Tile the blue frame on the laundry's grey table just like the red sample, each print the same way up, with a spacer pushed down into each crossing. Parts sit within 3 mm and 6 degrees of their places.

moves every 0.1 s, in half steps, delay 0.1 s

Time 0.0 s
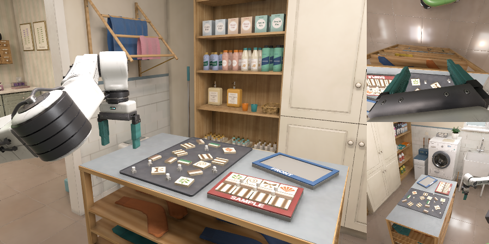C514 R451568443500600500405500532094e445530360

hold
R500498500
R500492500e500492500
R500482500e500482500
R500474500e500474500
R500466500e500468500
R500458500e500462500
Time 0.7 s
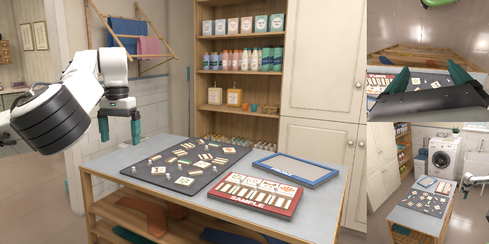C514 R452564443500600500405500532094e445525360

R500452500e499456502
R500454500e499458502
R498460499e500462500
R498460499e500460500
R500460500e500460500
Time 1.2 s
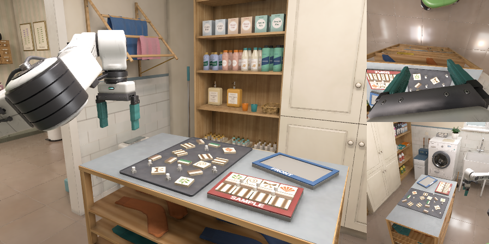C514 R451552443500600500405500532094e445514360

R500462500e500462500
R500460500e500462500
R500460500e500462500
R500462500e500462500
R500462500e500462500
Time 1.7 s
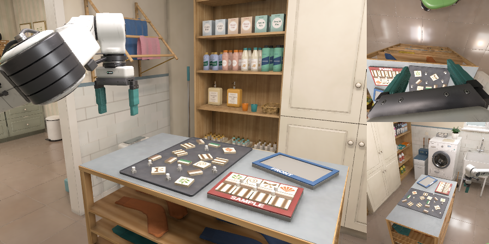C514 R451541443500600500405500532094e445504360

R500464500e500464500
R500464500e500464500
R500466500e501464498
R500460500e501460498
R498456499e500456500
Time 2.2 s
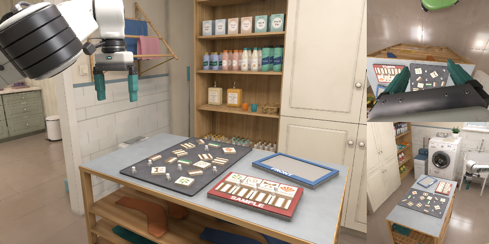C514 R452532443500600500405500532094e445493360

R498452499e500454500
R500452500e500454500
R500454500e500454500
R500454500e500456500
R500458500e500458500
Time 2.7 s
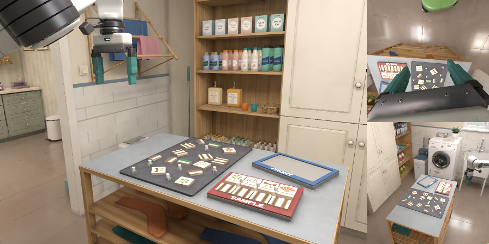C514 R451520443500600500405500532094e445481360

R500460500e500458500
R500456500e500456500
R500456500e500456500
R500458500e500458500
R500458500e500460500
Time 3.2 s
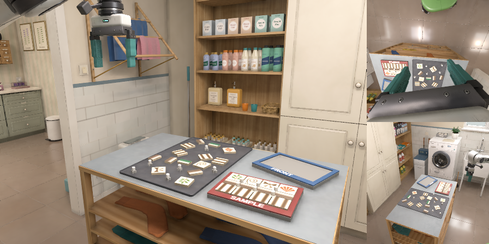C514 R451508443500600500405500532094e445470360

R500460500e500460500
R500460500e500460500
R498460499e500460500
R498462499e501462498
R500468500e501464498
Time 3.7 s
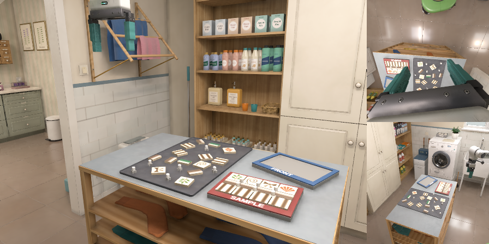C514 R451498443500600500405500532094e445459360

R500478500e501472498
R500486500
hold
hold
hold
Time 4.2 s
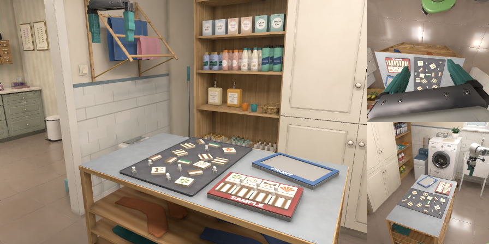C514 R452494443500600500405500532094e445456360

hold
hold
B503499499
B507497497
B510494496
B514492494
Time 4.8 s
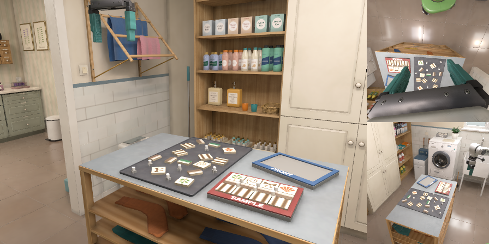C514 R454494444500600500405500532094e448456361

B519491492
B523489491
B527486489
B530484488
B533483487
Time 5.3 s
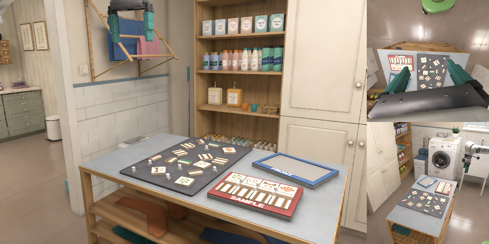C514 R468493449500600500407500536094e460456367

B536482485
B538481484
B539480484
B541479483
B542478483
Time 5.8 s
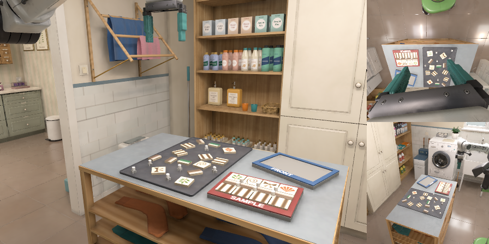C514 R491493457500600500409500541094e479456376

B543478483
B543478482
B542478482
B542479483
B541479484
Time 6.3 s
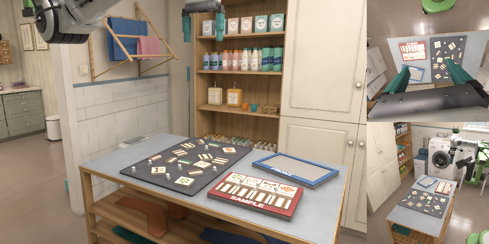C514 R519493465500600500412500547094e501456385

B539480484
B536481485
B534483486
B531484487
B528486489
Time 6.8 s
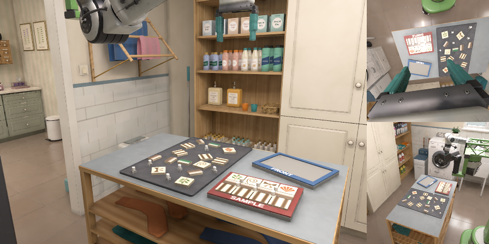C514 R544493470500600500415500552094e521456390

B525488490
B521489491
B517491493
B513494495
B508496497
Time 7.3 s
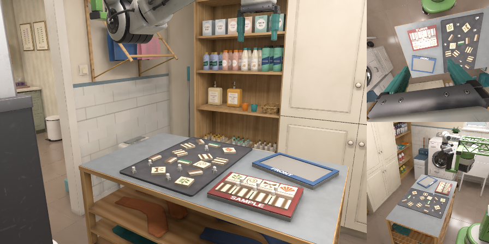C514 R558493472500600500416500555094e531456393

B504498498
hold
hold
hold
R497524508500492500473e496488499
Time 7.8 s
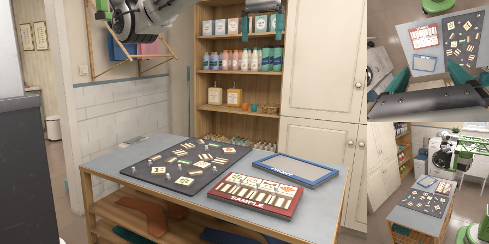C514 R560493472500600500417500555094e532456394

R494552515500484500500e499494502
R490580523500474500500e515530506
R488598529500464500500e528564509
R485616534500456500500e534580515
R482626537501454498500e531586518
